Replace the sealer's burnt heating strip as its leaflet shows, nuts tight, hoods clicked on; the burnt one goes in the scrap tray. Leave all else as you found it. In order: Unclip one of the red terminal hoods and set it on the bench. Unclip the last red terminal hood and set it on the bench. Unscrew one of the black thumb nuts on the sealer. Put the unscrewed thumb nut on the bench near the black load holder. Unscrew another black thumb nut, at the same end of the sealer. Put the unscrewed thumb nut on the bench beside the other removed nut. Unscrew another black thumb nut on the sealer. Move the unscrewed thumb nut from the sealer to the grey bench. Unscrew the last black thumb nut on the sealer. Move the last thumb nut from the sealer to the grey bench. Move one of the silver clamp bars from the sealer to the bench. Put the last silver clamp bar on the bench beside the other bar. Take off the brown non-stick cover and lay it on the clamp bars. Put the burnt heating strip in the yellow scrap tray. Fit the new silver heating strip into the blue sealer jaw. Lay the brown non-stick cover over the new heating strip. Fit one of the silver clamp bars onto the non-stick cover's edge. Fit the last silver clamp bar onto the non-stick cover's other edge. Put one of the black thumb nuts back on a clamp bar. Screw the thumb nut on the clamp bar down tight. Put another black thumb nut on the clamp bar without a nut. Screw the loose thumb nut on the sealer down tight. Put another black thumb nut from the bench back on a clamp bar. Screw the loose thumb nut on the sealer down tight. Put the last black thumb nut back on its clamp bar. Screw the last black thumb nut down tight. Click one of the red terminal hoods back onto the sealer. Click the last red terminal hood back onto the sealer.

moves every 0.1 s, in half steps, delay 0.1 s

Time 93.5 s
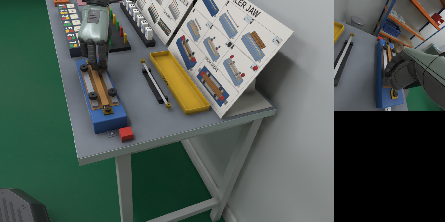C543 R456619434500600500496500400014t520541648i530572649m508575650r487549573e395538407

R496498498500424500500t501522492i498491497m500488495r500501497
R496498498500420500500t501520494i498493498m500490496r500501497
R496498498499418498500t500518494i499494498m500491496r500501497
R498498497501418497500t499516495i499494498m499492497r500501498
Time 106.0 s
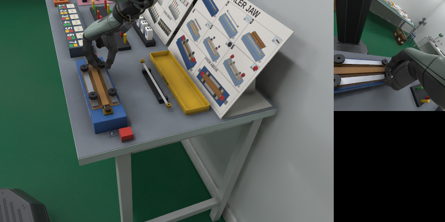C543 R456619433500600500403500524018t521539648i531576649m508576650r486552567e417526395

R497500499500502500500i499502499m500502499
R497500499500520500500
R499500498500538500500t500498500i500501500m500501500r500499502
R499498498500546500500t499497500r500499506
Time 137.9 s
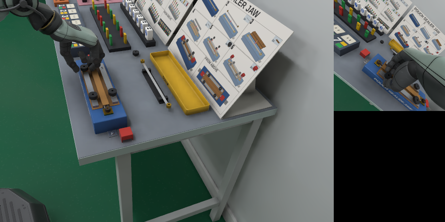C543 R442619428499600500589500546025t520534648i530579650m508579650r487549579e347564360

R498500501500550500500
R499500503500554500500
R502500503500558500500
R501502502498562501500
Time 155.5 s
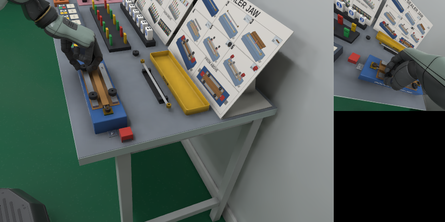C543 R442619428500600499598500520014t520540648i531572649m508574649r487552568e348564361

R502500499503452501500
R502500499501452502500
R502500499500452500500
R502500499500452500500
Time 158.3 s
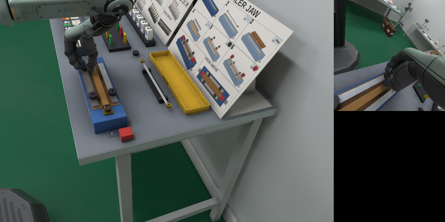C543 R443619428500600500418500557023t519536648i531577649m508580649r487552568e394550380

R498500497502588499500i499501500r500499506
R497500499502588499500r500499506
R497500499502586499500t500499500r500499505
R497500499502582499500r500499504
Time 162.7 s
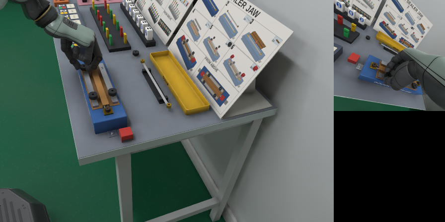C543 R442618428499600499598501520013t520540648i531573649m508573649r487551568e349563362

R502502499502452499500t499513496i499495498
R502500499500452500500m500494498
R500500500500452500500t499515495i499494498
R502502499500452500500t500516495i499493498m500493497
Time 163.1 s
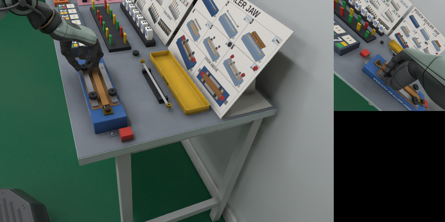C543 R442618428500600500583500555014t520540648i531574649m508573649r486552568e347564360

R502502499501450502500t500517495
R502502499501448502500i499493498m500492497
R502502499500444500500
R500502500498438501500
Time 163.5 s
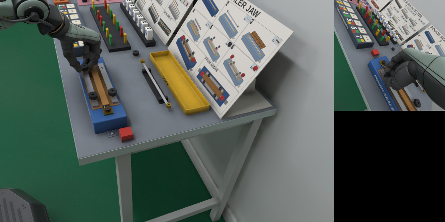C543 R442618427500600500556499583014t520540648i531573649m508573649r486552568e352563362

R501502502498434501500t500515495m499493497
R503502501499428503500
R502502499499422503500t500513496i499495499m500494498
R503502501498418501500
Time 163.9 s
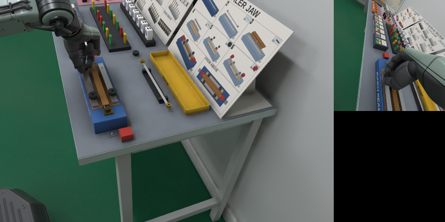C543 R443618427501600500508500600014t520540648i531573649m508573649r486552568e364562366

R501502502498416501500t499513496
R501502502497414502500t499512496
R501502502497412502500t498511496m500495497
R501502502497414502500t498510497i499495499m500495498
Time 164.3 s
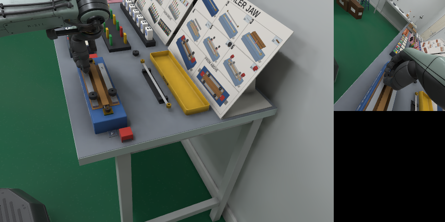C543 R443618427501600501447500585014t521540648i531574650m508573650r486552568e383556374

R500502500497420502500t498509497i499496498m500496498
R500502500498440501500t499504499i499498499m500498499
R500502500498470501500t501500500i500501500m500499500
R500500500496490501500t500499500m500500501
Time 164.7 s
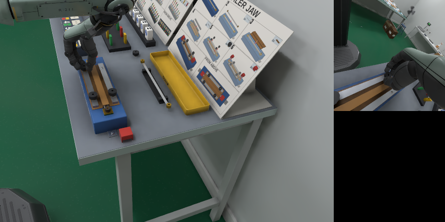C543 R443618428500600502409500542015t520540648i531574649m508574649r486552568e396547383

Rm500501500
Rt499499500i500501500
R499502498t500498500m500502500
Rt500497500i500503500m500503500
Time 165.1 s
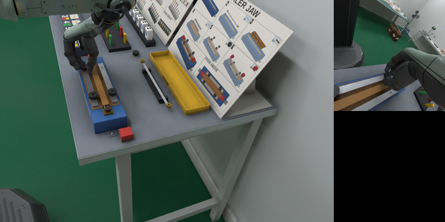C543 R443618428500600500408500538018t521538648i532576650m508575649r486552568e398546384

Ri500503500m500503500
Rt500499500i500502500m500503500
R499500498m500501500
Rt500499500r500498504
Rt499499500r500499506
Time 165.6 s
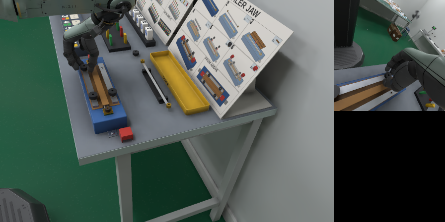C543 R443619427500600500408500538024t521536648i532579650m508579650r486552568e397547384

Rt499498500i499500500r500499506
Rr501499506
R500500500500508500500r501498505
R499500498500540500500r501498505
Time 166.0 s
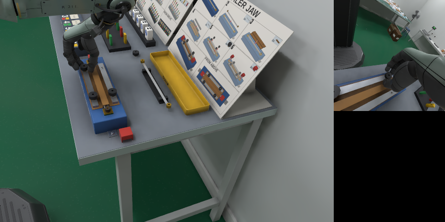C543 R443619427500600500408500538025t520534648i531579650m508578650r486550575e397547384

R497498499500572500500r500499503
R496498498502584499500
R498500497502586499500
R496500498502588499500t500500501
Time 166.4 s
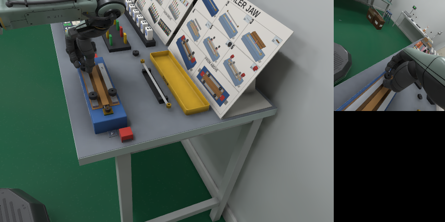C543 R443618427500600499434501575025t520534648i531579650m508578650r487548579e388553376

R498500501502586499500
R498502501502584499500
R497500499502580499500
R497500499502576499500
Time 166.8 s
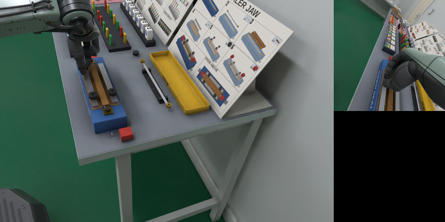C543 R443618427499600499494501600026t520534649i531579650m508579650r487548579e369561368

R498500501501572497500
R498500501501566497500
R498500501501560497500
R500500500501554497500
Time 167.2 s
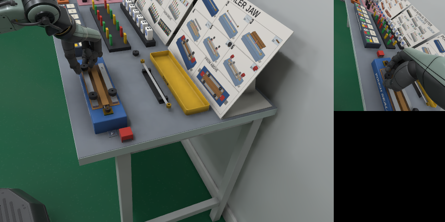C543 R442618427499600500547500588026t520534649i531579650m508578650r487548579e354563363

R500500500499552498500
R498500501499550498500
R498500501502548499500
R501500502502548499500
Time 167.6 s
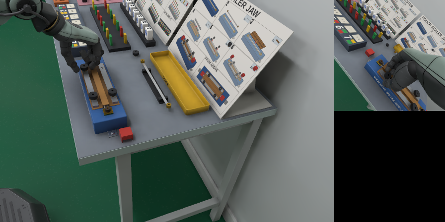C543 R442618427500600500579500562026t520534649i531579650m508578650r487548579e348564361

R501500502499548498500
R498500501497548499500
R498500501500550500500
R499500503500554500500
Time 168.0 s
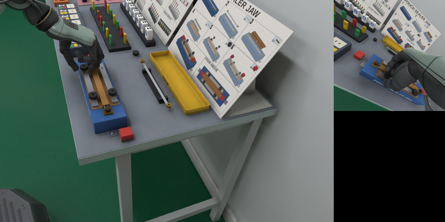C543 R442618427500600500596500529026t520534649i531579650m508578650r487548579e347564360

R499500503500558500500
R501500502498562501500
R502500503498566501500
R502500503498572501500
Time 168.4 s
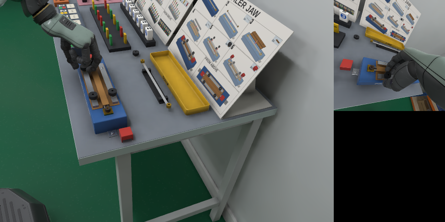C543 R442618428500600500599500484026t520534649i531579650m508578650r487548579e352563365

R501500502498576501500
R501500502499580503500
R501500502499582503500t500503500i500498500m500498500
R501500502499582503500t500506500i500496500m500496500
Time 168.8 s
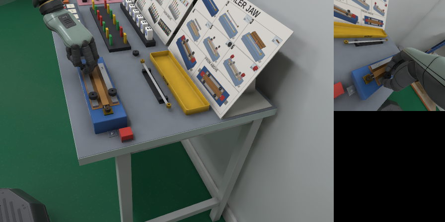C543 R442618428501600501573500432026t520534649i531579650m508578650r487548579e362561379

R501500502499576503500i500495500m500496500
R501498502499544503500i500495500m500496500
Rt501508498i500497499m500497499
R499500498499502503500t502521493i499492497m499491496r500500497
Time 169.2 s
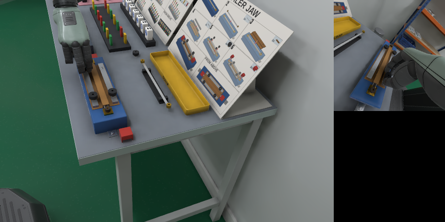C543 R443618428501600500531500405018t519538649i531575650m508576650r487548579e373555391

Rt504531487i498487495m499486493r500500496
Rt503522492i498491497m499491496
R501500497500492500500t502521492r500500497
R501500497500460500500t502523491i498489496m500490496r500500497
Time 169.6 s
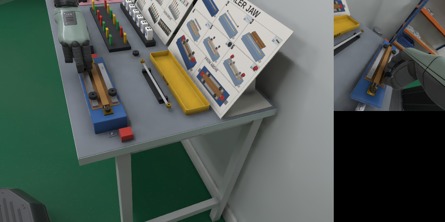C543 R443619429500600500530500405013t520541648i531574649m508573649r487548576e373555391

R499502498500430500500t502521493i498491497m500492497r500500497
R498502497500418500500t502524491i498489496m500490496r500501497
R499502498500416500500t503526490i498488496r500501497
R499502498500418500500t502526490r500501497
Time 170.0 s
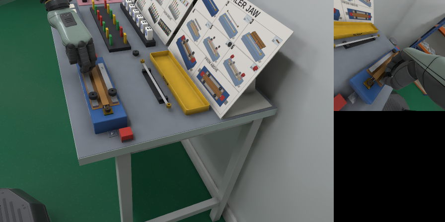C543 R442619428500600500568500427013t520541648i530574649m508573649r487549572e364560381

R499502498502422499500r500501497
R501502497502426499500
R501502497502430499500
R501502497502436499500t502525490r500502499
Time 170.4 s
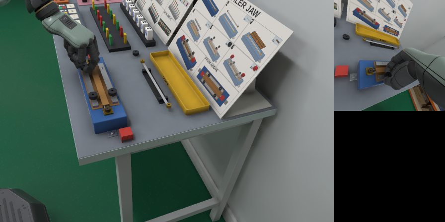C543 R442619428499600499598500478013t520541648i531574649m508573649r487550569e354563367

R501502497502440499500
R501502497502444499500
R499502498502448499500
R500502500500450500500
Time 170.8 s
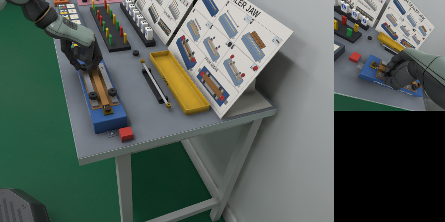C543 R442619428500600500597500524013t520541648i531574649m508573649r487552568e348564361

R502502499500452500500
R502502499503452501500
R500502500503452501500
R500502500500450500500t501524491
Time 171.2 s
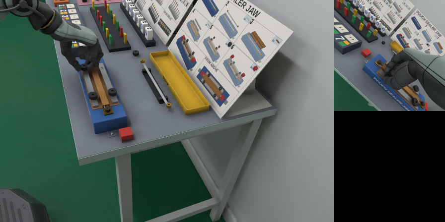C543 R442619427500600500581500559013t520542648i531574649m508573649r487552568e347564360

R502502499500448500500
R502502499501446502500
R500502500499442503500
R500502500498436501500
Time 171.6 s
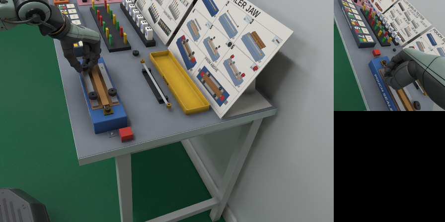C543 R442619427501600500551499586013t520542648i531574649m508573649r487552568e353563363

R502502499498432501500t501523492i498488496
R502502499499426503500
R502502499499422503500
R503502501498418501500
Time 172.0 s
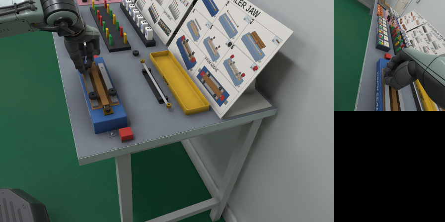C543 R443619427501600500501500600013t519541648i531574649m508573649r487552568e367561367

R501502502498414501500t501522492i498489496m500491496
R501502502498414501500
R501502502498414501500
R500502500498414501500
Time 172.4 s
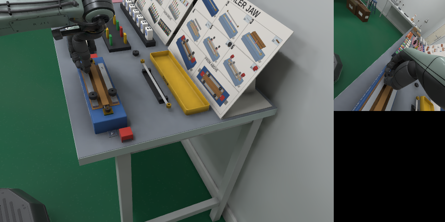C543 R443619427501600501440500580013t519541648i531573649m508573649r487552568e385555375

R500502500498422501500
R500498500498456501500
R500496500498488501500t503523492m500490496
R498494501
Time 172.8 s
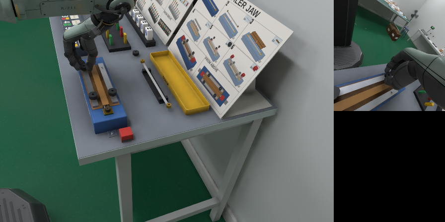C543 R443619427500600501408500538013t518541648i531573649m508574649r487552568e397547384

R498492501t502516495i498493498m500493498r500500499
Rm500493497
Rt502515495m500493497
Rt502514495m500493497
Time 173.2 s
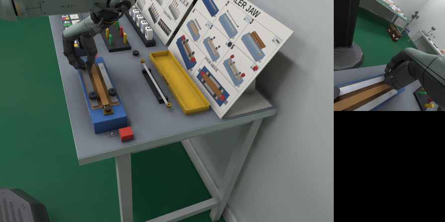C543 R443617427500600500408500538014t519541648i531574649m508574649r487552567e397547384

hold
hold
Rt502517494i499491497m500492497
R502498499t502519493i498490496m500491496
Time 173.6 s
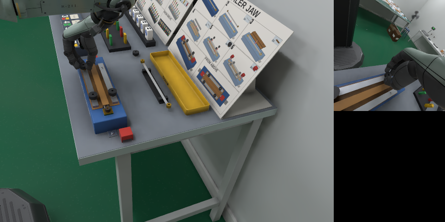C543 R443617427500600500408500538014t519541648i530574649m508574649r487552567e397547384

R503498501t502520493i498489496
hold
Rt502521493m499490496
Rt502522492i498488496
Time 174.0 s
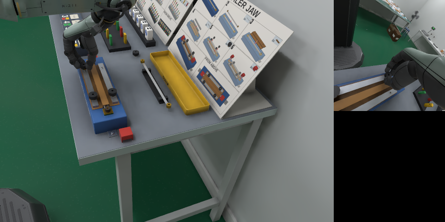C543 R443617427500600500408500538013t519541648i530574649m508574649r487552567e397547384

hold
R499488503500502500500
R501468504500506500500
R506468513500522500500
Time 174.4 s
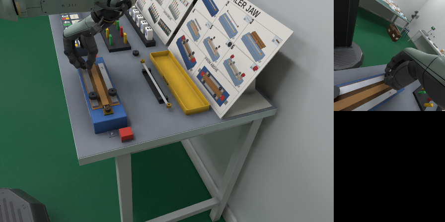C543 R443616428500600500408500539013t519541648i530574649m507574649r487552567e397547384

R511484524500544500500t502523491m500489495
R512496533500554500500t503527489i498486495m500488494
R514500536500558500500t503530487i498484494m500486493
R514500536500558500500t504532486i497483493m500485493
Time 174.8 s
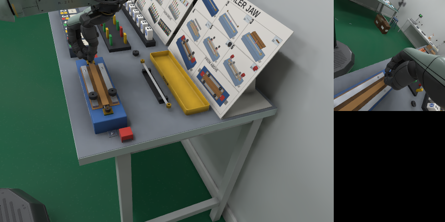C543 R445612433500600500422500563013t519542648i531574649m507573649r487552567e395549382

R513502535500558500500
R514500536502558499500t503531487i497483494
R514500536502560499500
R515500533502560499500t503530488i497484494m499486494
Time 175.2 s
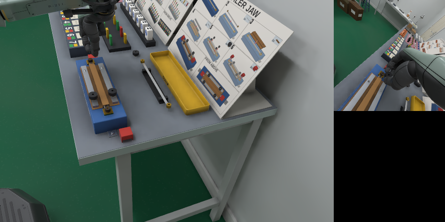C543 R449612441500600499457501590012t520542648i531574649m508573649r487552567e389552380

R513502535502558499500t503528488i497485494m499487494
R514502536502558499500t503526490i497486495m500488495
R514500536501558497500t503525490
R514500536501558497500i498487495m500489495
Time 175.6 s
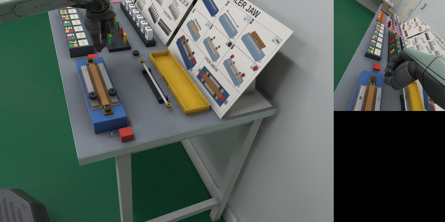C543 R452612449499600499502501600012t519542648i531573649m507573649r487552567e382556378

R514500536501558497500t502524491
R513502535501558497500
R513500535501556497500
R514502532501554497500
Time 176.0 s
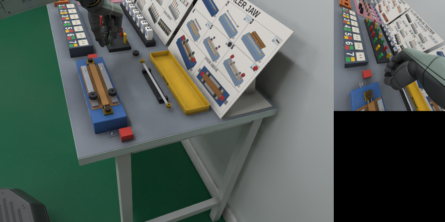C543 R455612457499600500545501589013t519542648i531573649m507573649r487552567e376557379

R514504532501552497500
R512506533501552497500t503526490i497486495m500488495
R512514533499550498500
R512522530499548498500
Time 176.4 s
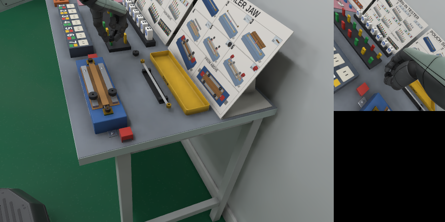C543 R458612464499600500577501564013t519542648i531573649m507573649r487552567e374557384

R510544522499538498500
R507562514501526497500
R503568508501514497500
R501564502
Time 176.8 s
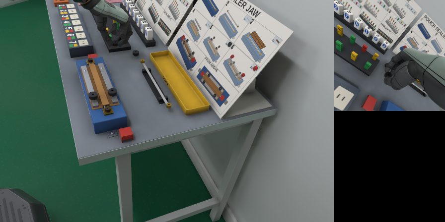C543 R460622469499600500592501539013t519542648i531573649m508573649r487552567e376554391

R499550498
R499532498t502521492i498489496m500490496
R500514500t501508498i499496499m500496499
R498506501500500500500t500499500i500501500m500501500
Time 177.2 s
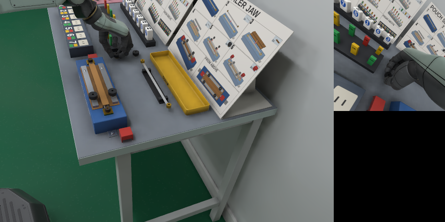C543 R460632469500600500593500538013t519541648i531573649m508573649r487552567e377553393

hold
R499500498i500501500
Rt500500499m500501500
Rt500498500i500502500m500503500
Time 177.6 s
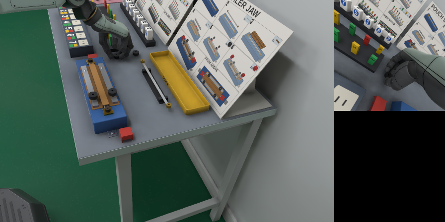C543 R460633470500600500593500538017t519539648i531575649m508575649r487552567e377553393

Rt500496500i500504500m500505500
Rt500496500i500505500
Rt500496500i500503500r500499502
Rt500497500m500500501r500497507
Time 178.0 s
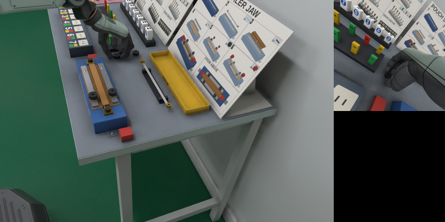C543 R460633469500600500593500538024t519536648i531579649m508580649r487552567e377553393

Rt500497501r500497509
Rr500497508
Ri500500501r500499506
Rm500501500
